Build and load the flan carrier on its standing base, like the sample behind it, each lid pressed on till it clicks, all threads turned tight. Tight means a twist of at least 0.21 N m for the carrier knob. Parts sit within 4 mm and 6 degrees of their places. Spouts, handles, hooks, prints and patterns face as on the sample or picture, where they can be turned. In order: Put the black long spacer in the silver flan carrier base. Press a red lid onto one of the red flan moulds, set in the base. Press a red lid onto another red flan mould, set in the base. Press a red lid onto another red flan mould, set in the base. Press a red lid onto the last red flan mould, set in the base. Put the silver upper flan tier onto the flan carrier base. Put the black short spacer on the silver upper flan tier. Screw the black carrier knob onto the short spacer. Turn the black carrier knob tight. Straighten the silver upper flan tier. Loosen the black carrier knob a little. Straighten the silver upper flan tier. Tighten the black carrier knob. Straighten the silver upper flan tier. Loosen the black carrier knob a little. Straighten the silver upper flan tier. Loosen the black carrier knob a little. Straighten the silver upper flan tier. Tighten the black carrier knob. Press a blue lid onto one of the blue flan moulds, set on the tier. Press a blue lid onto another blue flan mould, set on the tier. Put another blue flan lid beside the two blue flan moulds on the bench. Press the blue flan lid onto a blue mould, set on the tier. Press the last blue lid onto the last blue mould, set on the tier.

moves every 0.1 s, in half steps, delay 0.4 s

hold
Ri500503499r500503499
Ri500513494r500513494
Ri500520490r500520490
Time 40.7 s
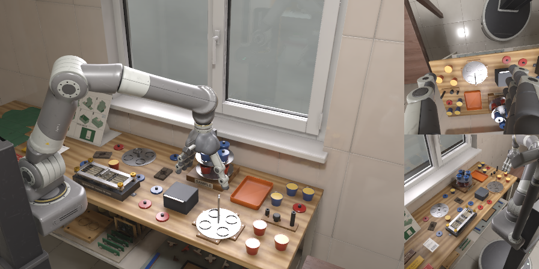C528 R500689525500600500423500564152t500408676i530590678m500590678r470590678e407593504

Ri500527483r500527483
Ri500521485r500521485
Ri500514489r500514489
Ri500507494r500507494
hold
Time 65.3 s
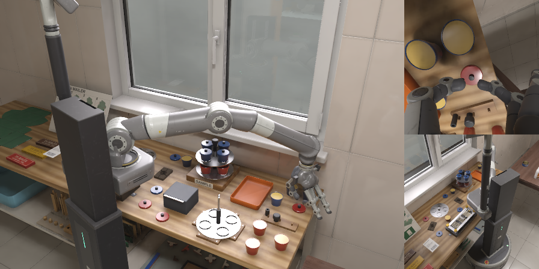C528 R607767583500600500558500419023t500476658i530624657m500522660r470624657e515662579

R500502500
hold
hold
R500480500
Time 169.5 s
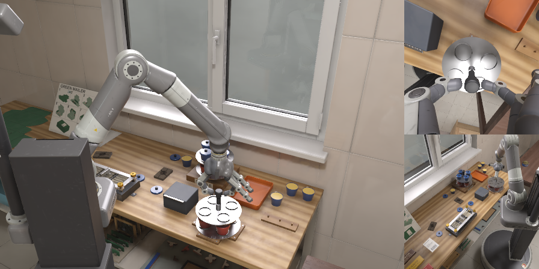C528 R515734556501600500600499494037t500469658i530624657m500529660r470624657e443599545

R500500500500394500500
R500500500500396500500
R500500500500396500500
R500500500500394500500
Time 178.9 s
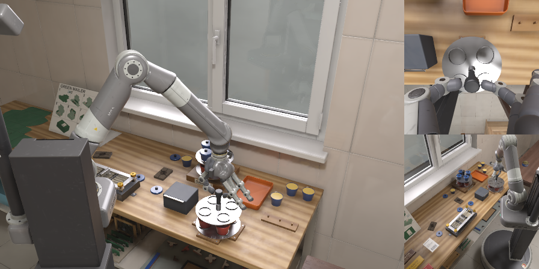C528 R515735556500600500589500455037t500469658i530625657m500529660r470625657e442599548

R500500500500396500500
R499498498500394500500e511500463
R499498498500394500500
R500500500500396500500
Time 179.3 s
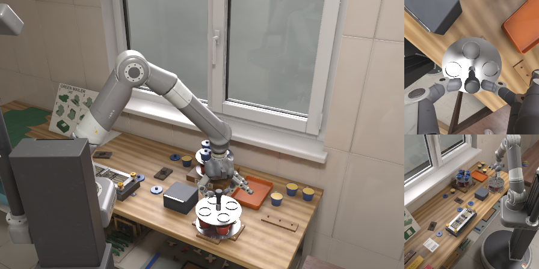C528 R515735556500600500594500534037t500469658i530625657m500529660r470625657e444598541

R500500500500396500500
R500500500498396501500
R499500498498394501500
R500500500500394500500
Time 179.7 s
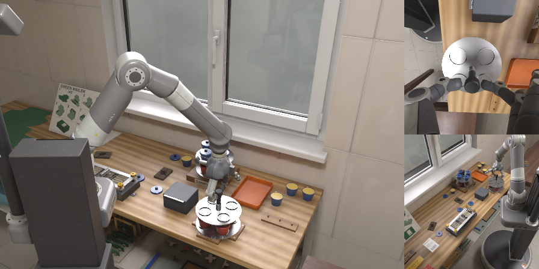C528 R515735556501600500540500592037t500469658i530625657m500529660r470625657e446598534

R500500500501394502500
R500500500501396502500
R502500499500396500500
R500500500500394500500e512508465
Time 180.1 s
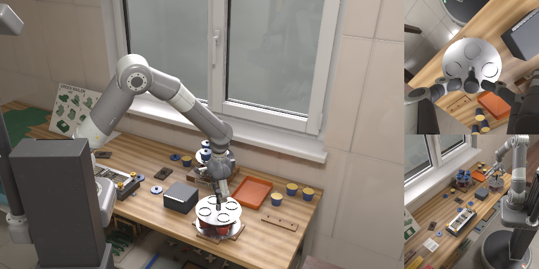C528 R515735556500600500461500592037t500469658i530625657m500529660r470625657e447599528

R500500500500404500500
R502500499500444500500
hold
hold
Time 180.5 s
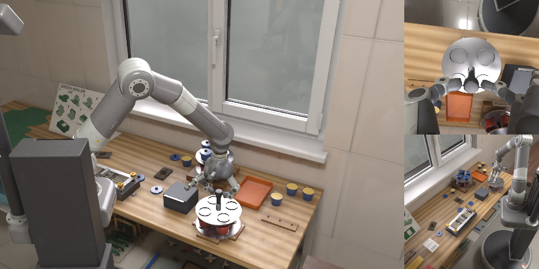C528 R515735556500600500407500536037t500469658i530625657m500529660r470625657e450600521

hold
R500500500
Rt500501500m500499500
Rt500505500m500495500
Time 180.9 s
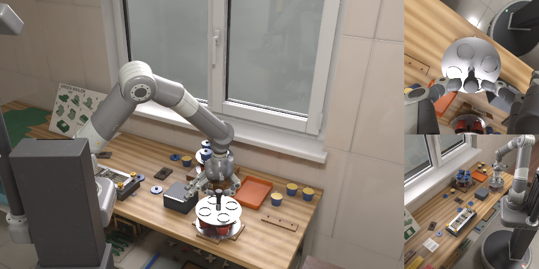C528 R515735556500600500400500501037t500469658i530625657m500529660r470625657e451601517

hold
Rt500504500m500495500
Rt500499500m500495500
Rm500500501
Rt500505497i500496503m500490495r500498502
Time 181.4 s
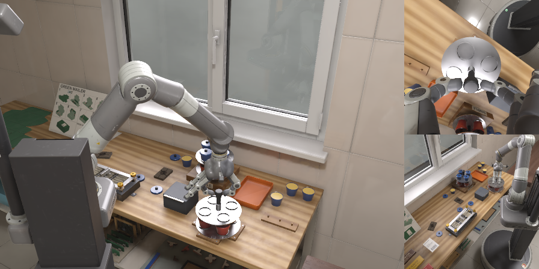C528 R515735556500600500400500501032t500471658i530625657m500526660r470625657e451601517

Rt500513494i500493506m500480489r500495505
Rt500517491i500493506m500474484r500491507
R500498500500528500500t500515493i500492506m500476486r500492507
R500498500500570500500t500517492i500492506m500474485r500492506
R500498500500598500500i500492506m500474486r500492506
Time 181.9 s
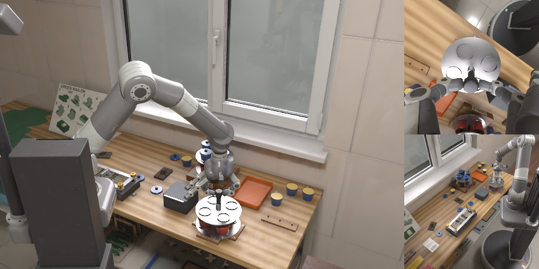C528 R515735556500600500400500502026t500473657i530622659m500522659r470623658e451601517

R500498500500606500500i500492505r500492505
R500500500500606500500i500492505r500493505
R499500498499606498500i500492505m500473485r500494503
R499500498499606498500i500492505r500496502
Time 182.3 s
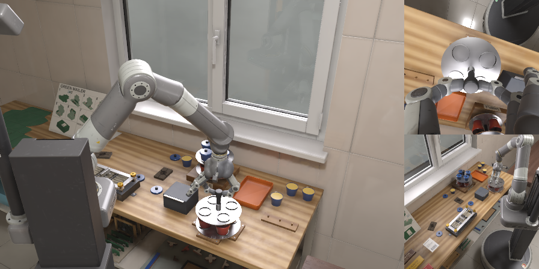C528 R515735556500600500407500536023t500474657i530613666m500521659r470613666e451601519

R499500498500606500500
R499500498500606500500i500497501r500496502
R499500498500606500500
R499500498500606500500i500499500r500495502e493498522
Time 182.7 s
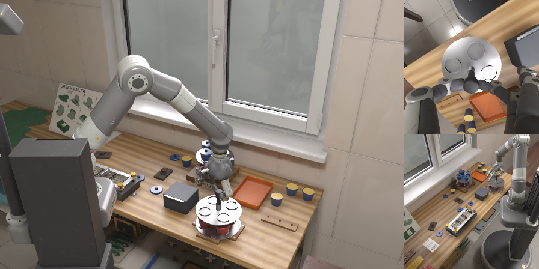C528 R515735556500600500462500593023t500475657i530604672m500522659r470604672e448599526

R498500497500606500500i500497501
R498500497500604500500i500496502r500496501
R497500500500604500500
R496500498500606500500
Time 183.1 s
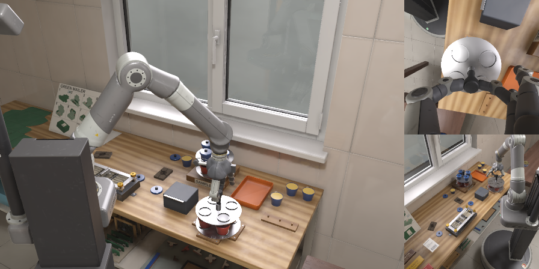C528 R515735556500600500541500591023t500475657i530599675m500522659r470600674e446598533

R496500498500606500500
R497500500500606500500
R496500498501606502500
R496500498501606502500
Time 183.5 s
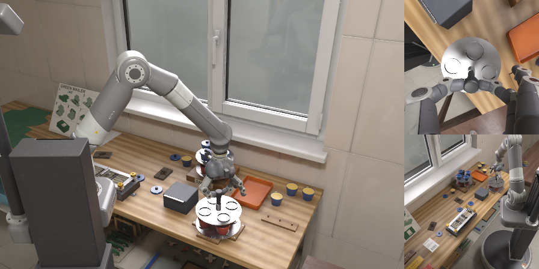C528 R515735556501600500594499533023t500475657i530595676m500522659r470595675e445598539

R497500500498606501500
R497500500498606501500e492508530
R496500501500606500500
R496500501500606500500
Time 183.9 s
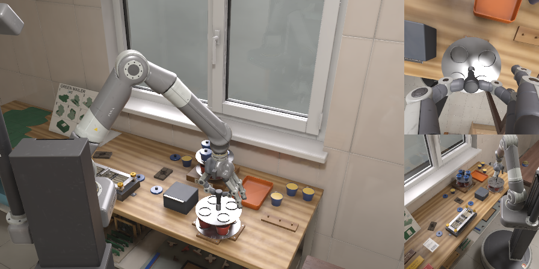C528 R515735556500600500589500454023t500475657i530595676m500522659r470595676e443599546

R497500500500606500500
R497500500500604500500
R497500500500606500500
R498500501500606500500
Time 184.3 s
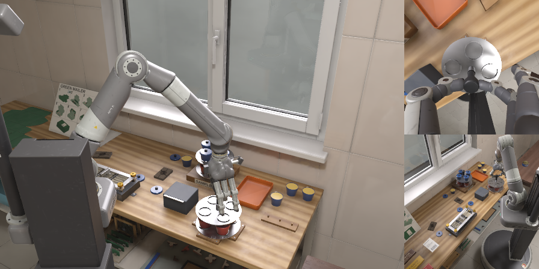C528 R515735556500600500527500404023t500475657i530595676m500522659r470595676e441601553

R498500501500606500500
R498500501500606500500e490520541
R498500501500604500500
R498500501500604500500
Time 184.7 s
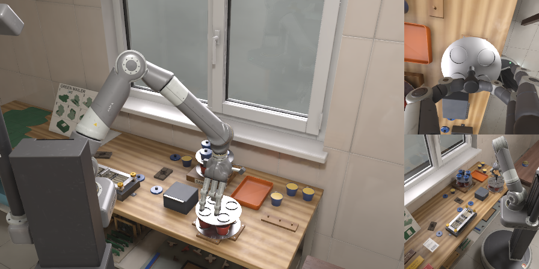C528 R515735556500600500449500414023t500475657i530595676m500522659r470595675e439604562

R498500501500606500500
R500500500500606500500
R500500500498606501500e490538548
R500500500497576500500
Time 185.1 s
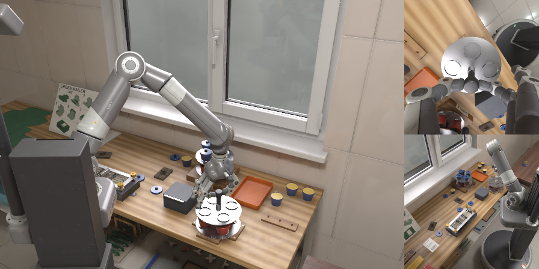C528 R515735556500600501403500478023t500475657i530595676m500522659r470595675e436609572

R500500500499532498500
hold
R499500498500500500500
Rt500515492m500474486r500499501
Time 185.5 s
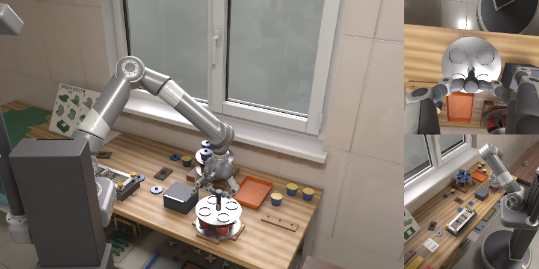C528 R515735556500600500415500553023t500475657i530595676m500522659r470595675e434617583

Rt500507496m500487494
Rt500499500m500499500r500500499
Rt500499500m500501500r500500499
Rt500498500m500502500
Rt500497500m500503500r500501500
Rt500495500i500510495m500505500r500509496
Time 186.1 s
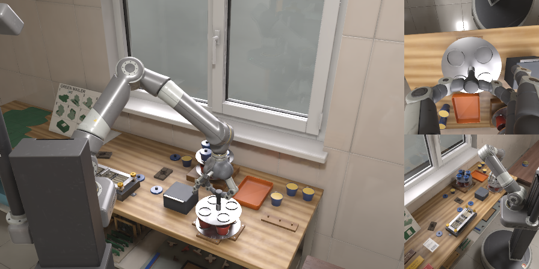C528 R515735556500600500420500559024t500475657i530595676m500522660r470595676e434618585

Rt500495500i500517491m500506500r500519490
Rt500498500i500522486m500503500r500518490
Ri500518487r500518488
Rr500512491
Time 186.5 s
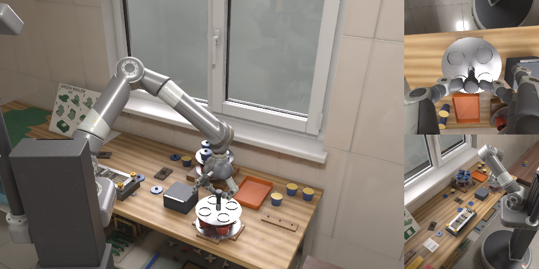C528 R515735556500600500420500559030t500471657i530595676m500525660r470596675e433618585

R500500500500472500500i500507494r500509493
R500500500500428500500i500504496
R500500500500402500500i500503497
R500498500500394500500
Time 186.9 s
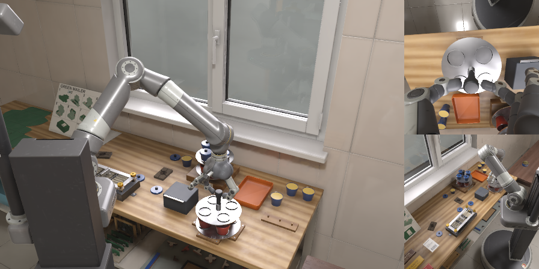C528 R515735556500600500420500559037t500468657i530619662m500529660r470618663e433618585

R500498500500394500500
R500498500500394500500e514468446
R500500500500394500500
R500500500500396500500
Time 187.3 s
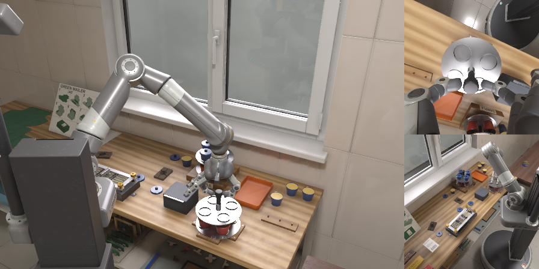C528 R515735556500600500400500508037t500468657i530624657m500529660r470625657e435613579

R500500500500396500500
R500498500500394500500
R500498500500394500500
R500500500500396500500
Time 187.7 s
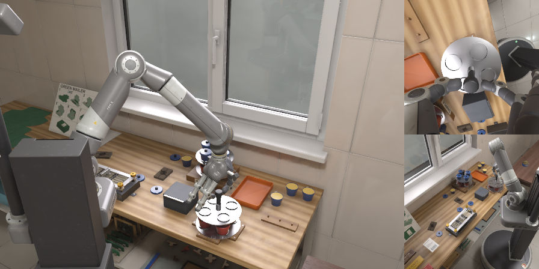C528 R515735556500600500426500432037t500468657i530624657m500529660r470624657e437606568

R500500500501396502500
R500500500501396502500e513490456
R500500500500396500500
R500498500500394500500
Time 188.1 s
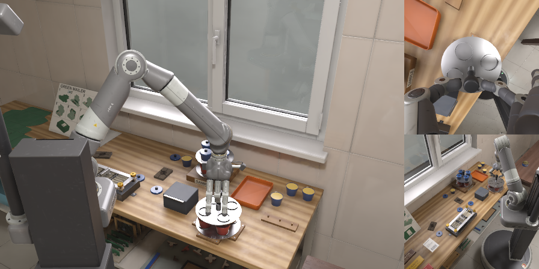C528 R515735556500600500499500400037t500468657i530624657m500529660r470624657e439602559

R497500500500394500500
R500500500500396500500
R500500500500396500500
R500500500500394500500
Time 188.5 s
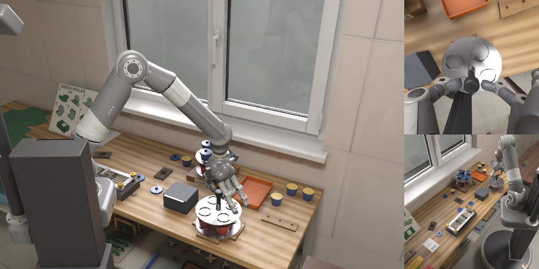C528 R515735556500600500571500430037t500468657i530624657m500529660r470624657e442600550

R499500498501394502500
R499500498501396502500
R500500500500396500500
R500500500500394500500e509500464
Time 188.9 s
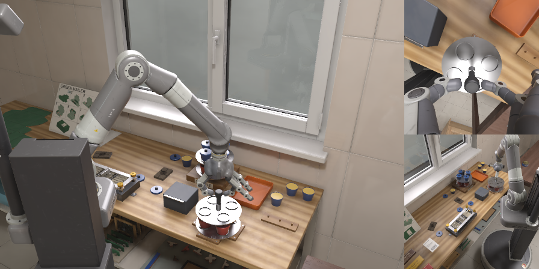C528 R515735556500600500600500504037t500468657i530624657m500529660r470624657e443599544

R500500500500394500500
R500500500500396500500
R498500501500396500500
R500500500500394500500
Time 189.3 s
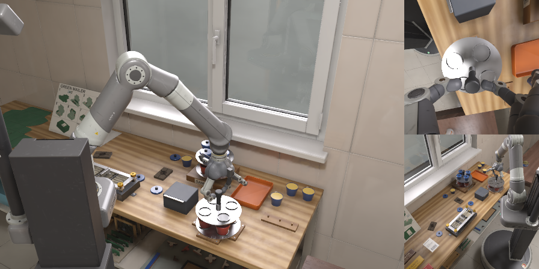C528 R515735556500600500566500575037t500468657i530624657m500529660r470624657e445598537

R502500499500394500500
R500500500500396500500
R498500501500396500500
R500500500500394500500
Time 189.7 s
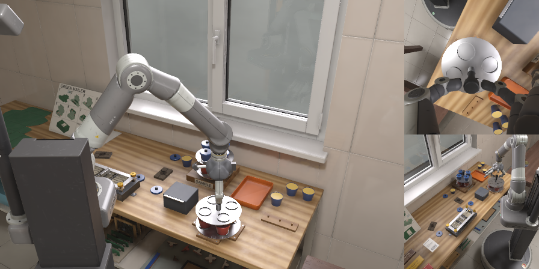C528 R515735556500600500491500600037t500468657i530624657m500529660r470624657e447599530

R502500499500394500500e514508464
R500500500500396500500
R500500500500424500500
R498500501500466500500
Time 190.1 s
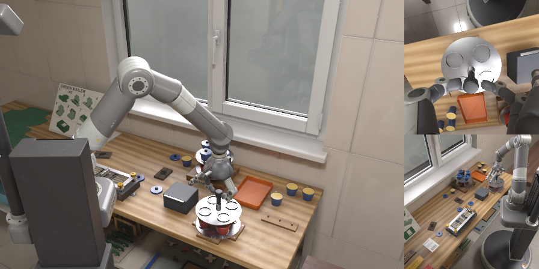C528 R515735556500600500422500562037t500468657i530624657m500529660r470624657e449600524

hold
hold
Rt500501501m500499500
Rt500505501m500495500
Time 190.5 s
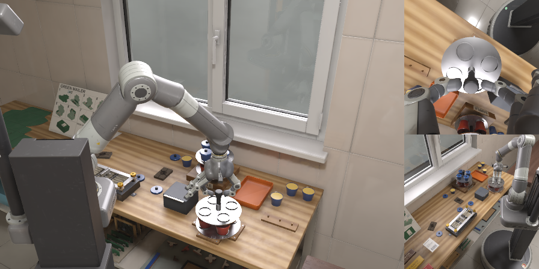C528 R515735556500600500400500502037t500468657i530624657m500529660r470624657e451601517

hold
Rt500504500m500495500
Rt500499500m500495500
Rm500495500
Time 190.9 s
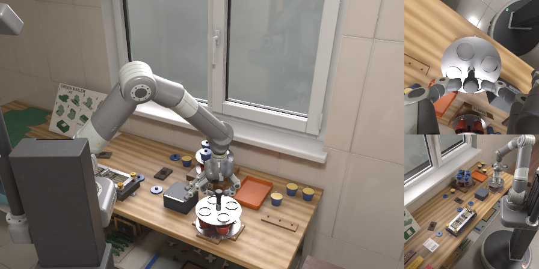C528 R515735556500600500400500501036t500469658i530624657m500529660r470624657e451601517

Rt500504497i500499501m500492496
Rt500514493i500496503m500480488r500496503
R502500499t500522488i500494505m500469479r500492506
R502498499500528500500t500522488i500492506m500468478r500493506
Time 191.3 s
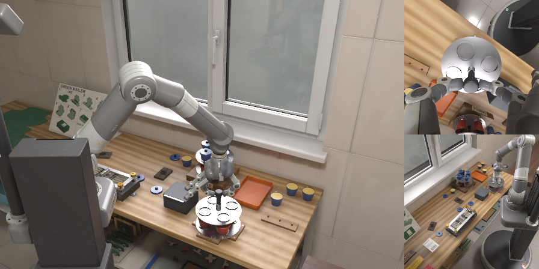C528 R515735556500600500400500501028t500472658i530624657m500523660r470624657e451601517

R500496500500572500500t500523488i500492506m500466478r500492506
R500496500500598500500i500492506r500492506
R499498498500606500500i500492505r500492506
R499498498500606500500i500492505r500492505
